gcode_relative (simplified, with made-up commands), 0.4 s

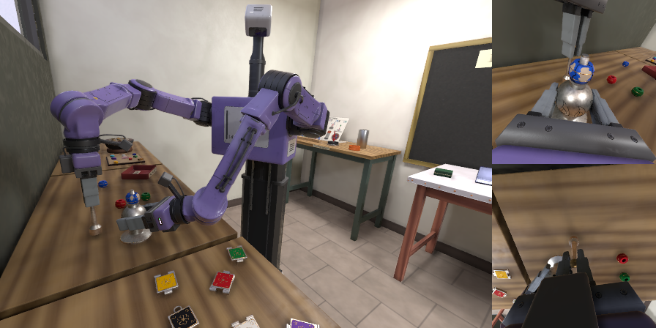R 634 -161 100, 0 -1 -100, -38 -93 1, 15. L 587 -78 54, 30 -92 -26, -95 -31 0, 59. Base. Camera 913 399 343, -86 -43 -26, -46 89 4

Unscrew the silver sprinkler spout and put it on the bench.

T1 G91 G1 X-0.2 Y0.0 Z-2.1 A0.0 B0.0 C0.0 S0.0
T2 G91 G1 X0.0 Y0.0 Z0.0 A0.0 B0.0 C0.0 S48.9
